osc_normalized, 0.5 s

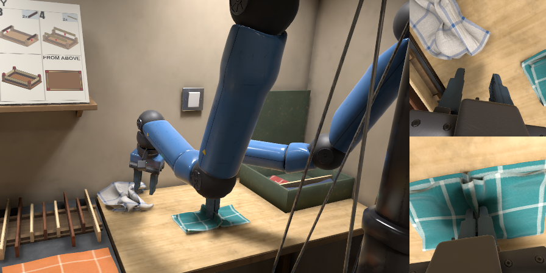R 452 75 23, 0 1 -100, 2 -100 -1, 7. L 546 269 102, 20 1 -98, -63 -77 -14, 40. Base. Camera -424 577 549, 85 -45 -26, -45 -89 5

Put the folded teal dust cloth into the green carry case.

[-0.001, -0.003, 0.117, 0.000, 0.000, 0.000, 0.85, 0.000, 0.000, 0.000, 0.000, 0.000, 0.000, 0.15, 0.000, 0.000, 0.000]
